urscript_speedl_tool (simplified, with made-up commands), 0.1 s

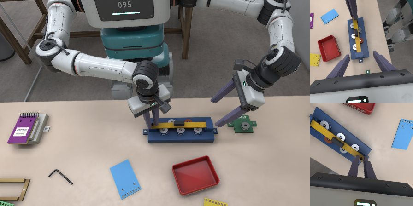R -45 657 385, 0 100 0, -88 0 -47, 17. L 188 605 395, -47 88 1, 2 0 100, 90. Base. Camera 730, -4 81 59, 100 5 0

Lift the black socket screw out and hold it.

right: speedl(in_tool([0.000, 0.000, 0.000, -0.01, 0.00, 2.11]), a=5)
right: rq_move(220)
left: speedl(in_tool([0.000, 0.000, 0.000, 0.00, 0.00, 0.00]), a=5)
left: rq_move(76)
set_base([0.000, 0.000, 0.00])
